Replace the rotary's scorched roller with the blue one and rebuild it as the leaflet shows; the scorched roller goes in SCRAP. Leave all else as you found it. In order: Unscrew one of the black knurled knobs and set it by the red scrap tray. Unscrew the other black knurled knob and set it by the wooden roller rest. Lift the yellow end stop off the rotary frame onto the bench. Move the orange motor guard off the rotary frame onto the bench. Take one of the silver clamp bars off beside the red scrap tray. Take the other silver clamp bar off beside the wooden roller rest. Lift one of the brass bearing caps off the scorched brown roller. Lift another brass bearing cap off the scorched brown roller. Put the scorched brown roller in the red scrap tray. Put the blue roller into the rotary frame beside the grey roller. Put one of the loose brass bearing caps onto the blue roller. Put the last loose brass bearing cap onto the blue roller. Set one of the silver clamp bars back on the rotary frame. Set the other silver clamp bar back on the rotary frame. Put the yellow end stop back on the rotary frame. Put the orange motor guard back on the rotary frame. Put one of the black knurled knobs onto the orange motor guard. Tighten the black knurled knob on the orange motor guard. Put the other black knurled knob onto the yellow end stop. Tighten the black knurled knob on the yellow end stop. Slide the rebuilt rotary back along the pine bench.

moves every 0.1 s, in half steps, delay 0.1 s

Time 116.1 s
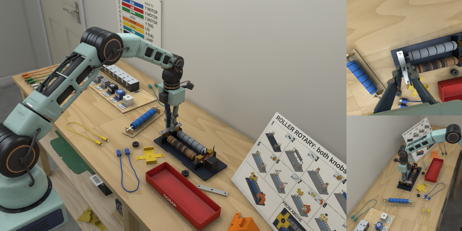C534 R501704529500600500567501426017e453594467

R500450500
R497448505
R483468525
R468498546
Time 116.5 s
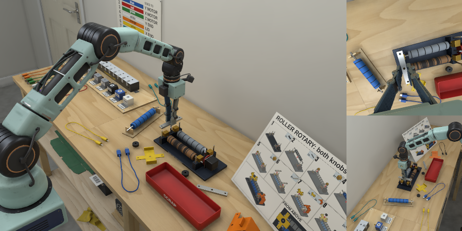C534 R501695529500600501567501426017e451590465

R460532558
R461554560
R461568556
R466570549
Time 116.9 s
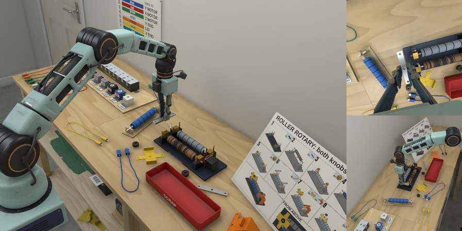C534 R494698538499600500567500426017e448597472

R476560535503502499500
R487546518
R495530507
R498518503
